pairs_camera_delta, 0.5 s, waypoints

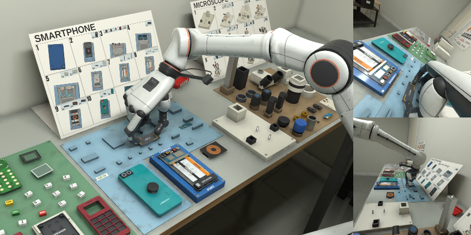R -86 57 1180, -11 82 57, -74 32 -59, 35, tips 21 28 163, 22 105 165, 9 64 90, -14 61 80, -31 59 73. Base. Camera 740, 11 -82 -57

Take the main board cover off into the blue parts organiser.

position x=+1 y=-2 z=-1 grip=+3 thumb thumb_x=+0 thumb_y=-2 thumb_z=+4 index index_x=+0 index_y=+2 index_z=+4 middle middle_x=+0 middle_y=+0 middle_z=-1 ring ring_x=+0 ring_y=+0 ring_z=+0 little little_x=+0 little_y=+0 little_z=-1 | base forward=+0 left=+0 turn_left=+0.0
